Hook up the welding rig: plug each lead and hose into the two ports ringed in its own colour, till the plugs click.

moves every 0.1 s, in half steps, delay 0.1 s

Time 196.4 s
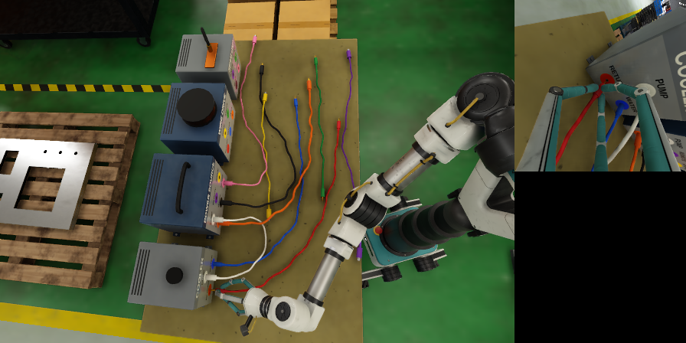C570 R436761239420559515485457589009t500489699i507504698m490509699e551720298

R494498501
R492496499
R492496499m510487495
R492496499
hold
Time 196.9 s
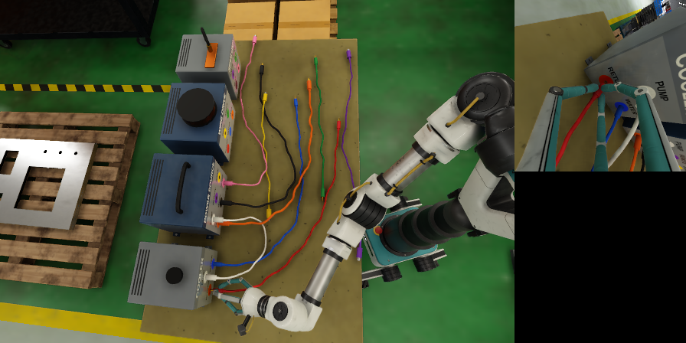C570 R434761239421559515485457589009t500489699i507504698m489509700e550718298

Ri496498499
R500498500t499511496m512486494
Rt499513495i494497498m513486493
Rt499514495i492496497m515485493
Rt499514495i492495497
hold
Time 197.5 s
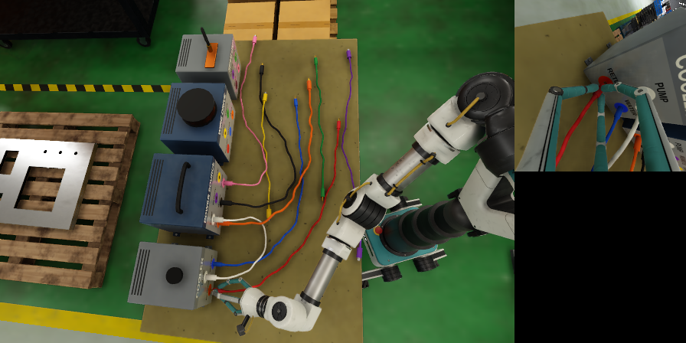C570 R434761239420559515485457589009t500490699i507504698m489509700e550718297

Rt499513495
R498498500
R496498500
R494498501
R490498501
R490498501
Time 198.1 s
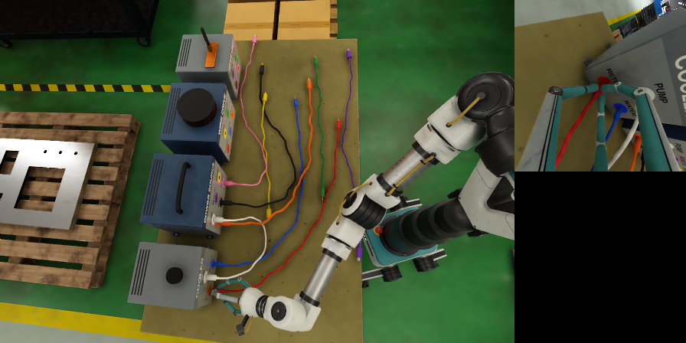C570 R433761239420559515485457589008t500490699i507504698m489509700e549717297

R492498501
R494500501
Rt499513496i494496498
hold
hold
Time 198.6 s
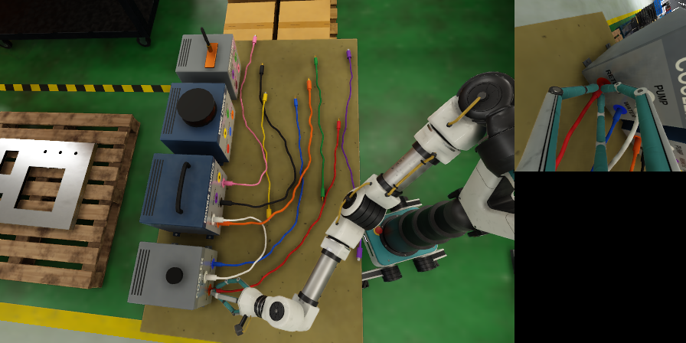C570 R433761239421559515485457589008t500489699i506504698m489508700e549717297

R500500500t499518493i488493495m521481488
R504500500t499514495i491494497m517485492
Rt500505499i497498499m506495498
Rt500499500i501500500m499500500
Rt500498500i501501500m498500500
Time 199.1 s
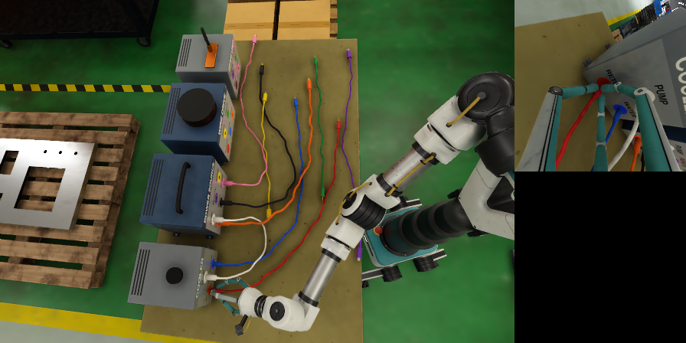C570 R433761239420559515485457589010t500489699i507504698m489509700e549717297

R504498500t500498500i502501500m498500500
Rt500498500i502501500m498500500
Rt500494500i506504500m495502500
Rt500493500i507504501m494502500
Ri507504501m497501499
hold
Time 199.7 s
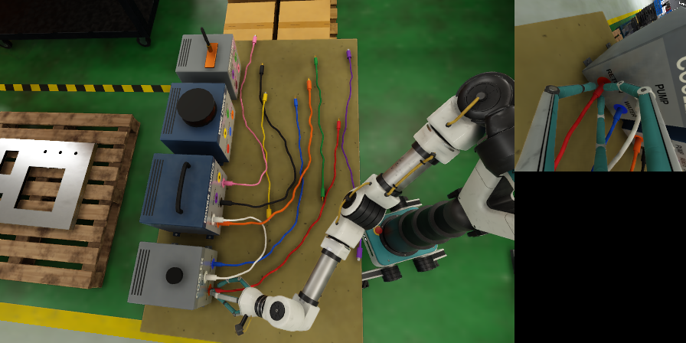C570 R433761239421559515485457589026t500480699i515509699m482512700e549717297

Rm500499500
R502500500501500506500
R504502500503500514500
R506510501505500526500i501500501e504514516
R506512503506498536500t500502500i499499501m502498500e506518518
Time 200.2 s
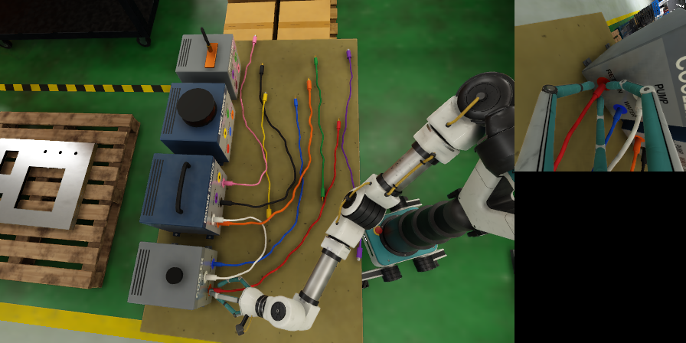C570 R433762239418555516487455588027t500480699i517510699m482511700e550718298

R506514503504498536500t500508500i494496501m507495500e506516516
R506508501503498528500t500501500i498499500m502499500
R506504499502498516500t500506498i492495497m508495497
Rt500502500i497499500m502499500
Ri497498500m503498500
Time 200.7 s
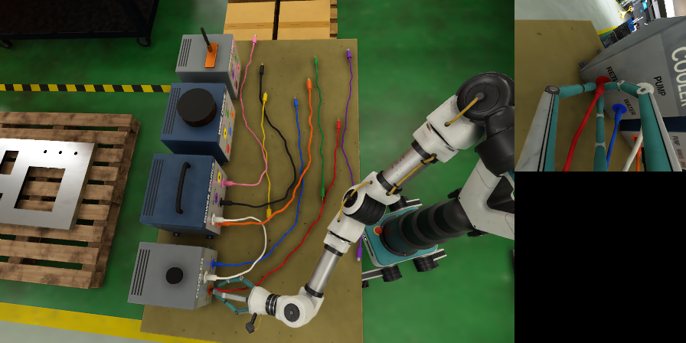C570 R433763240409538516495451587014t500486698i511506699m488506698e551721301

R502498498500500502500t500498501i500500501m500501500
R498496500t500505498i491495496m509495496
R496494498t500513495i482490492m518490492
R492494499t500515494i480488490m520489491
R488494499t500510496i486492494m515492494
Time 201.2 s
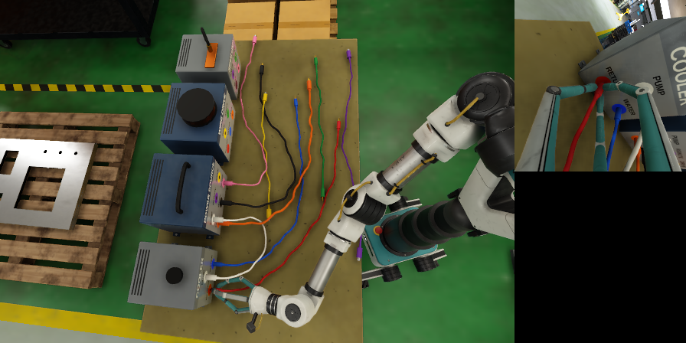C570 R432763240409537516495451587010t500488698i509505698m489505698e551721300

R484494502t500511496i485491494m517491493
R478494502t500513496i483489493m520490492
R476496502t500515495i482488492m523489490
R476496502m523490490
hold
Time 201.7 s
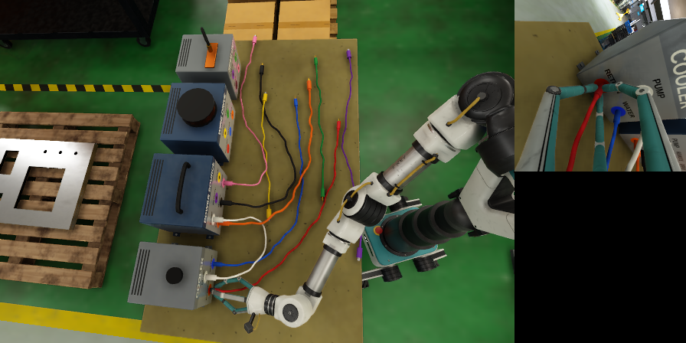C570 R431762240409537516495451587009t500488697i508506697m489505698e550719299

Ri481488492m522489491
hold
hold
R488498503
R492498503
R498498500
